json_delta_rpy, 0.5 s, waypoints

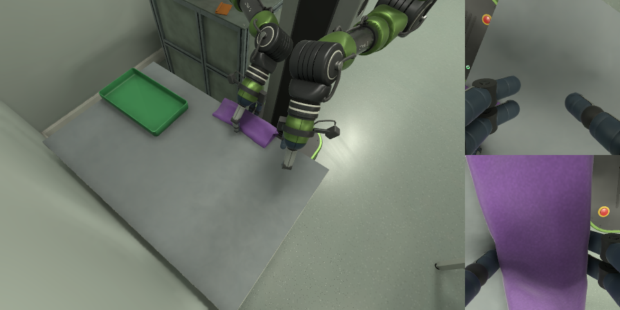R 337 28 9, 14 0 -99, -99 -1 -14, 63, tips 0 -43 145, 12 38 147, -12 37 147. L 407 206 87, 0 0 -100, 91 42 0, 38, tips 0 28 146, 12 -27 147, -12 -27 146. Base. Camera 730 287 619, -39 -30 -87, -62 78 0

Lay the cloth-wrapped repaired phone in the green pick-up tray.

{"right": {"position": {"x": -0.6, "y": 0.3, "z": 5.9}, "rotation": {"roll": -0.1, "pitch": 8.8, "yaw": -0.1}, "grip": 0.37, "thumb": {"thumb_x": 0.0, "thumb_y": 0.7, "thumb_z": 0.0}, "index": {"index_x": 0.0, "index_y": -6.7, "index_z": 0.1}, "middle": {"middle_x": 0.0, "middle_y": -8.0, "middle_z": -0.3}}, "left": {"position": {"x": 0.2, "y": 0.2, "z": -0.1}, "grip": 0.31, "thumb": {"thumb_x": 0.0, "thumb_y": 0.3, "thumb_z": 0.1}, "index": {"index_x": 0.0, "index_y": -0.1, "index_z": -0.1}, "middle": {"middle_x": 0.0, "middle_y": -0.1, "middle_z": 0.0}}, "base": {"forward": -0.1, "left": 0.0, "turn_left": 0.0}}
